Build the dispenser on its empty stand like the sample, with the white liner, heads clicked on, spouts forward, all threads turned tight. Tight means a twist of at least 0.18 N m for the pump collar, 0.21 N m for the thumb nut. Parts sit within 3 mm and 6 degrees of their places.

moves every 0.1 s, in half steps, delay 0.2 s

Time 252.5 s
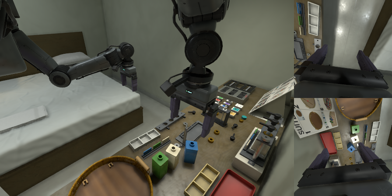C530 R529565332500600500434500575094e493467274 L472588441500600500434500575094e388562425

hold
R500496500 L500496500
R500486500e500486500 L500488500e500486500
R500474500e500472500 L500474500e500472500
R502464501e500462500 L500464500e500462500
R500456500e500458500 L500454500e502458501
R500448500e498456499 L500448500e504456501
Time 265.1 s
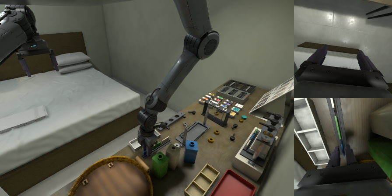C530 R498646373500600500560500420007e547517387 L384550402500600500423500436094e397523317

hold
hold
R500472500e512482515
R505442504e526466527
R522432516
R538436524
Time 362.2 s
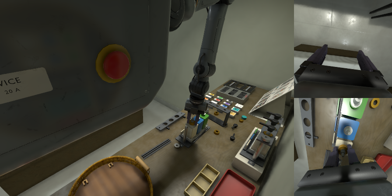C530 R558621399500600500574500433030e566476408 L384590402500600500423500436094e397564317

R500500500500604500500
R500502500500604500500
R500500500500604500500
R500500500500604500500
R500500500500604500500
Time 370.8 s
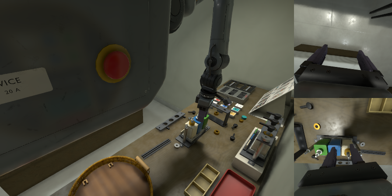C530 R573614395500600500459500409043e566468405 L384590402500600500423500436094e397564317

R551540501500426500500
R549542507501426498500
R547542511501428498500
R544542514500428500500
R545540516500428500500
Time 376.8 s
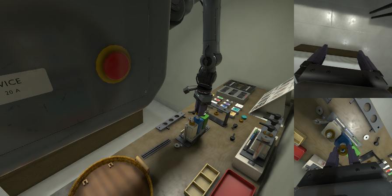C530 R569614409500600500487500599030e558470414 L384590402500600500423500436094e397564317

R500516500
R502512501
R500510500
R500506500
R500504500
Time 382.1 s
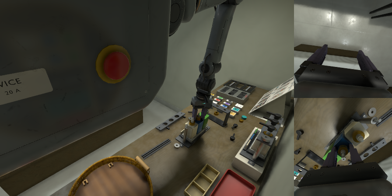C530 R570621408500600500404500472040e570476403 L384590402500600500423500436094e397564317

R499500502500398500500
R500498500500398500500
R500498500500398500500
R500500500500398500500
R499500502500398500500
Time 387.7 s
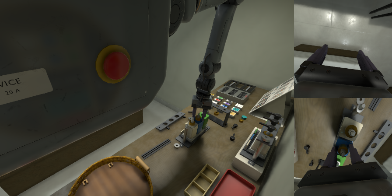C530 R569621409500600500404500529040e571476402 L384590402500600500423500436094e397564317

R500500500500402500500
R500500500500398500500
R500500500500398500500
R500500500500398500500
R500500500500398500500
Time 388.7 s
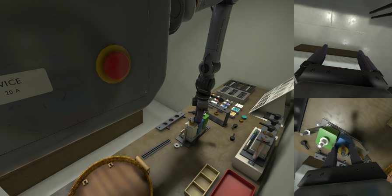C530 R569621409500600500502500400040e568476406 L384590402500600500423500436094e397564317

R500500500500400500500
R500500500500400500500
R500500500500398500500
R500500500500398500500
R502500501500398500500
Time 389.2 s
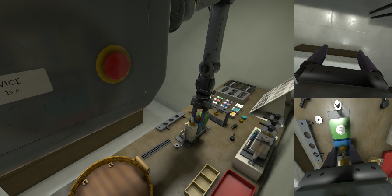C530 R569621409500600500584500446040e566476408 L384590402500600500423500436094e397564317

R500500500502398501500
R500500500500398500500
R500500500500406500500
R500500500500442500500
hold
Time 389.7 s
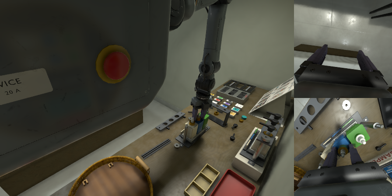C530 R570621409500600500592500538040e564476410 L384590402500600500423500436094e397564317

R500500500500498500500
R500500500500500500460
hold
hold
hold
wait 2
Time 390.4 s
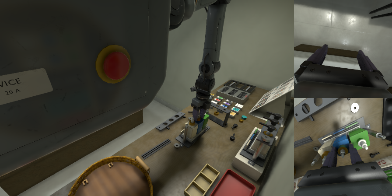C530 R569621409500600500589500546031e564476410 L384590402500600500423500436094e397564317

R500500500500508500500
R500500500500544500500
R500500500500582500500
R500500500500598500500
R500500500500600500500
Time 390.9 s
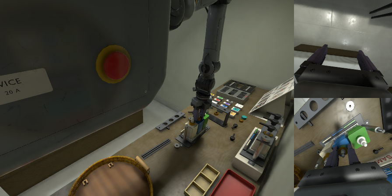C530 R570621409500600500600500505030e565476409 L384590402500600500423500436094e397564317

R500500500500600500500
R500500500502602501500
R500500500502602501500
R499500502500602500500
R499500502500602500500
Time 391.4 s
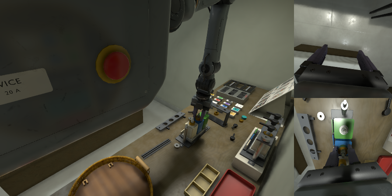C530 R570621409500600500568500426030e567476407 L384590402500600500423500436094e397564317

R499500502502600501500
R500500500502600501500
R499500502502602501500
R499500502500602500500
R499500502500600500500
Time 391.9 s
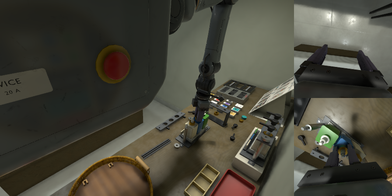C530 R569621409500600500468500405030e568476405 L384590402500600500423500436094e397564317

R500500500502600501500
R500500500502602501500
R502500501500602500500
R501500503500602500500
R501500503500602500500
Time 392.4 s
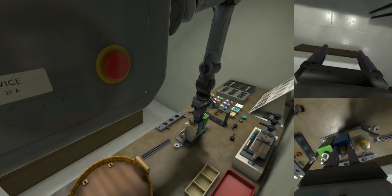C530 R569622409500600500407500464030e570476404 L384590402500600500423500436094e397564317

R500500500501594498500
R500500500501558498500
R501500498500520500500
hold
R500500500500502500500
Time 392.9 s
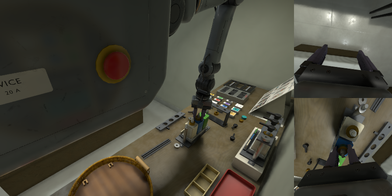C530 R570622409500600500404500527030e571476402 L384590402500600500423500436094e397564317

hold
hold
R500500500500502500510
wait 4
R500500500500500500500
hold
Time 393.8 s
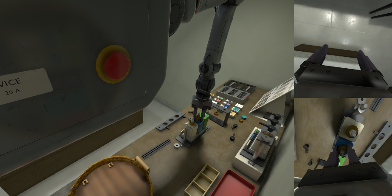C530 R570622409500600500404500528038e571476402 L384590402500600500423500436094e397564317

hold
R500472500
R500442500
R502432501
R500438500
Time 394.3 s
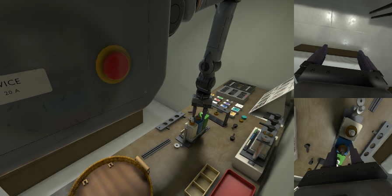C530 R570613409500600500404500528040e570470401 L384590402500600500423500436094e397564317

R498464499
R500488500
R498500499
hold
B501500499
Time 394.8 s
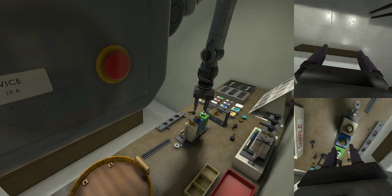C530 R569607409500600500404500528040e569462398 L384590402500600500423500436094e397564317

B508500495
B522501487
B536501478
B548501471
B555501467
B556501465
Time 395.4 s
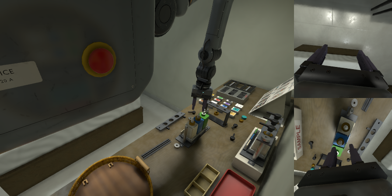C530 R566607413500600500406500534040e565462403 L381590417500600500419500441094e389564333

B553500467
B546500472
B535501479
B520501487
hold
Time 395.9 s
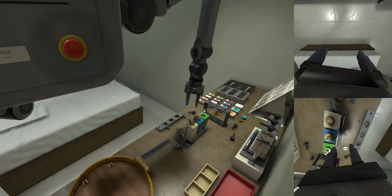C530 R561607422500600501410500545040e559462412 L377590448500600500413500451094e376564362

hold
hold
hold
hold
hold
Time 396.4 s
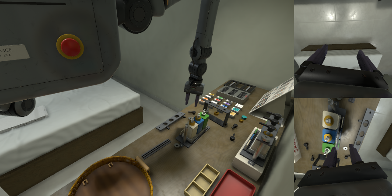C530 R561607422500600500411500545040e558462412 L377590449500600500412500452094e375564364

hold
L500502500
R500498500e497500497 L500506500e500508500
Re495500496 L500514500e500514500
Re494500493 L500518500e500518500
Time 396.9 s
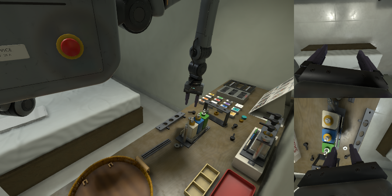C530 R561607422500600500411500545040e558462412 L377591449500600500412500452094e375565364

Re492500493 L500522500e500524500
Re490502492 L500528500e500530500
Re487500489 L500532500e500532500
Re486502486 L500534500e500536500
Re484502486 L500538500e500538500
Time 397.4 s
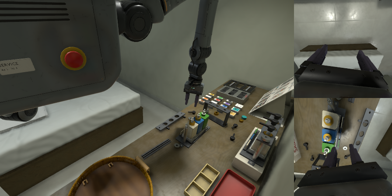C530 R561607422500600500411500545040e556462410 L377599449500600500412500452094e375572364

Re481502487 L500540500e500540500
Re481504487 L500540500e500540500
Re480504484 L500540500e500540500
Re480504484 L500540500e500540500
Re478506484 L500540500e500540500
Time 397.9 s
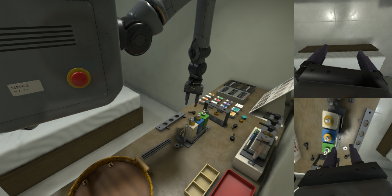C530 R561607422500600500411500545040e551463406 L377609449500600500412500452094e375583364

Re478506484 L500538500e500540500
Re480508484 L500534500e500536500
Re481508487 L500530500e500532500
Re484506490 L500526500e500528500
R500502500e486506491 L500522500e500522500
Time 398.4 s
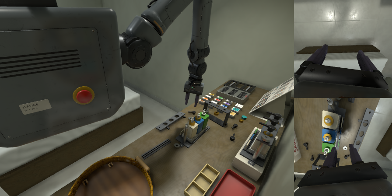C530 R561606422500600500411500545040e545465401 L377620449500600500412500452094e375594364

Re491506495 L500518500e500516500
L500512500e500512500
L500506500
hold
hold
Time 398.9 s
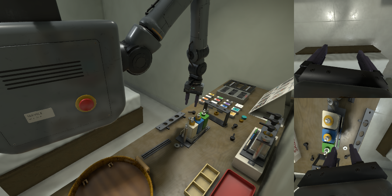C530 R561607422500600500411500545040e543466400 L377624449500600500412500452094e375598364

hold
R523506513500474500503
R546510525500446500500
R559510532500434500500
R562512533500430500500
R562514533500426500500
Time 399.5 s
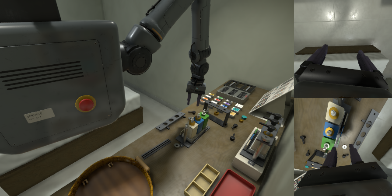C530 R568608426500600500402500520040e544469404 L377624449500600500412500452094e375598364

R562512533500426500500e506530543
R562510533501428498500
R562512535501426498500
R562512535500426500500
R564512534500428500500
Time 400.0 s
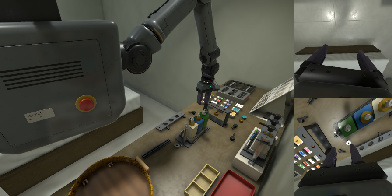C530 R585611435500600500413500452043e547478414 L377624449500600500412500452094e375598364

R564512534501428498500
R562512533501426498500
R562512533500426500500
R564512534500428500500e512558526
R564514536501428498500
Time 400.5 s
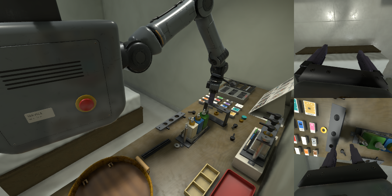C530 R603615445500600500466500406043e551492422 L377624449500600500412500452094e375598364

R562520535503428499500
R559538532502430501500
R553560530500436500500
R539582523501454498500
R525592513501472498500
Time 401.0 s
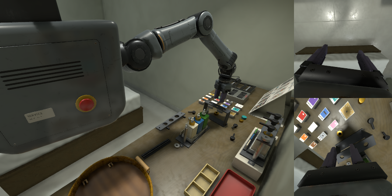C530 R621624455499600500539500408043e558515424 L378624449500600500412500452094e375598364

R513568505501488498500
R506536500
R504522506503498497500
R502522505
R503522499500500500500e500538489
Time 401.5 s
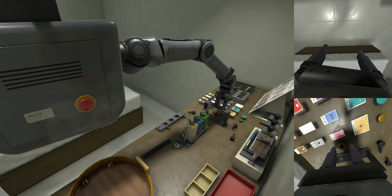C530 R625639457500600500551500414043e561532419 L377624449500600500412500452094e375598364

R501520496e498544495
R496518501e493538502
R494510504
hold
hold
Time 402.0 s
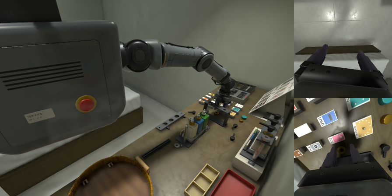C530 R625644457500600501552501414043e560541418 L377624449500600500412500452094e375598364

hold
hold
R496504505500496500500
R493508506500492500500
R495520502
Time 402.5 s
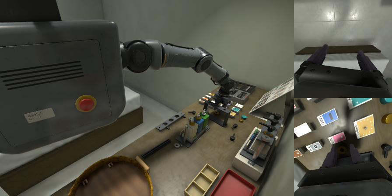C530 R625644457500600501553500415043e560541419 L377624449500600500412500452094e375598364

R497528501
R497524501
R499512502
R502504501
hold
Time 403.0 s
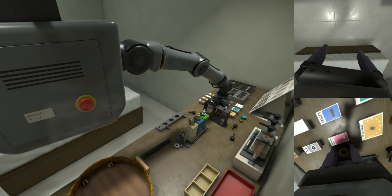C530 R624650458500600500555500416043e558548419 L377624449500600500412500452094e375598364

hold
R500502500500500500460
R500500500500500500460
R500500500500500500460
hold
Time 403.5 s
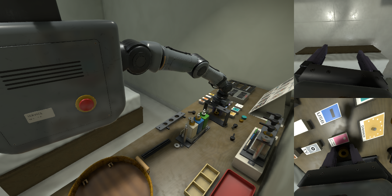C530 R624650458500600501555500416043e557549419 L377624449500600500412500452094e375598364

R500500500500500500466
hold
hold
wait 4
R501482498
R503462499
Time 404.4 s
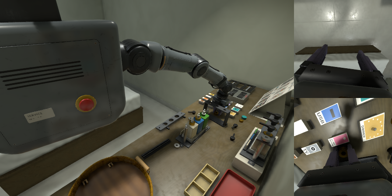C530 R624650458500600501555500416030e557549419 L377624449500600500412500452094e375598364

R504452501e520426499
R499448502500496500500
R492444499499494502500
R489440496499492502500
R488434491499486502500
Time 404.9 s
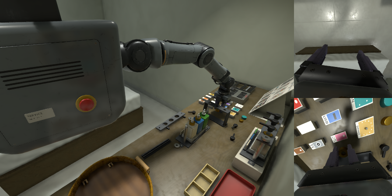C530 R624637458501600500557500418030e561528420 L377624449500600500412500452094e375598364

R483420483499470502500
R475418474499452502500
R465438468500436500500
R459464461500428500500
R455480460499424502500
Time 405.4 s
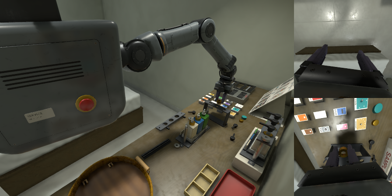C530 R619619453501600500578500437030e555504424 L378624449500600500412500452094e375598364

R456486463499424502500
R458486463497426501500
R459488461498426499500
R457488461500424500500
R457488461499424502500
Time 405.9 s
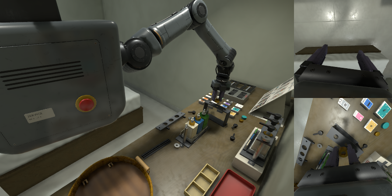C530 R607613443501600500600499505030e545494430 L377624449500600500412500452094e375598364

R458488463499426502500
R456488463499426502500
R456488463500426500500
R456488463500424500500
R456490463497424501500
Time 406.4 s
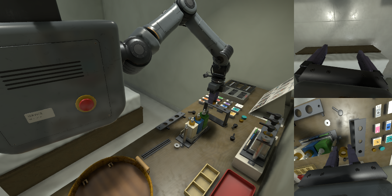C530 R594610432500600501571499570030e535490437 L377624449500600500412500452094e375598364

R459492461497426501500e466508528
R459494461500426500500
R460502464500430500500
R466512471500440500500e496496501
R476518478499458502500e507494494
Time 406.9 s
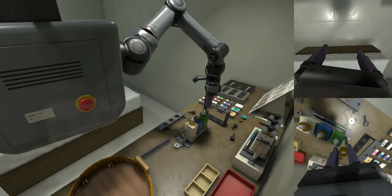C530 R583607421501600500507499600030e527492444 L377624449500600500412500452094e375598364

R489510490497480501500
hold
R501500503500500500500
hold
hold
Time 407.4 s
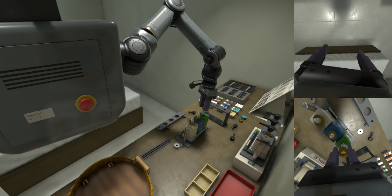C530 R578610418500600500481500598030e528491443 L377624449500600500412500452094e375598364

R500504500
R500510500
R500516500
R500520500
R500522500
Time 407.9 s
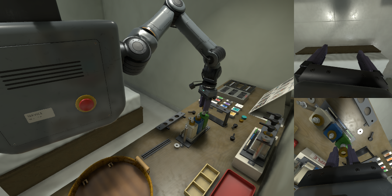C530 R578612418500600500482500598030e529492443 L377624449500600500412500452094e375598364

R500522500
R503520499
R502516501
R500512500
R500508500
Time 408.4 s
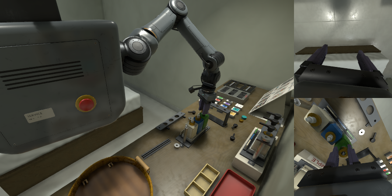C530 R579617418500600500482500598030e532495443 L377624449500600500412500452094e375598364

R500506500
R500504500
R498504499
R498506499
R498508499
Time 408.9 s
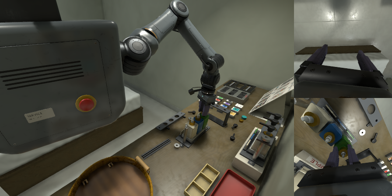C530 R579619418500600500482500598030e532496443 L377624449500600500412500452094e375598364

R498508499
R498510499
hold
hold
hold
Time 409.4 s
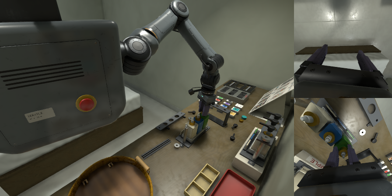C530 R579620418500600500482501598030e532496443 L378624450500600500412500452094e375598364

R496488499
R496468499
R500454500
R501454503
R500472500
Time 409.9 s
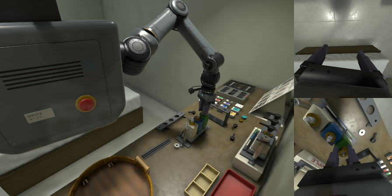C530 R578615418500600500482500598030e530492443 L377624449500600500412500452094e375598364

hold
hold
hold
R502504501505500487500
R502508501509500476500
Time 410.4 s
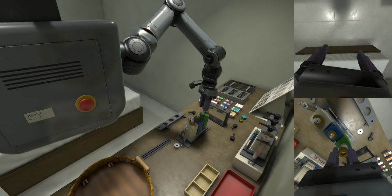C530 R578610418500600500482500598030e528491443 L377624449500600500412500452094e375598364

R500514500506500483500
R500520500e502514505
R502524501
R502522501
R500520500
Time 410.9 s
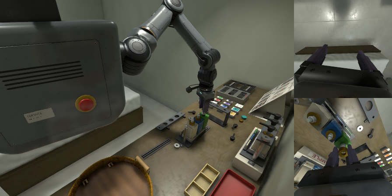C530 R579614418511599504481498598030e527492444 L377624449500600500412500452094e375598364

R500518500
R500514500
R500508500
R500506500
R500506500
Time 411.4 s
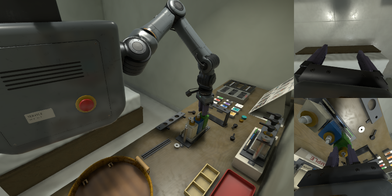C530 R579619418511599504481498598030e529495444 L377624449500600500412500452094e375598364

R500504500
R500504500
R500506500
R498508499
R498510499
